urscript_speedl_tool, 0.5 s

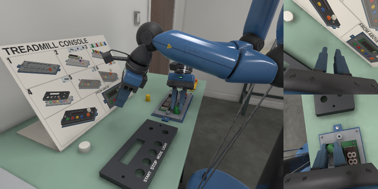R 137 294 545, -16 87 -46, -91 5 41, 18. L -68 242 487, -41 90 13, -3 -16 99, 20. Base. Camera 328, 1 41 91, 100 -2 0

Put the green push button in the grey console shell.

speedl(in_tool([0.001, -0.004, 0.007, -0.07, -0.06, -0.04]), a=5) # right
rq_move(221) # right
speedl(in_tool([0.000, -0.001, 0.000, 0.00, 0.00, 0.00]), a=5) # left
rq_move(200) # left
set_base([0.000, 0.000, 0.000])
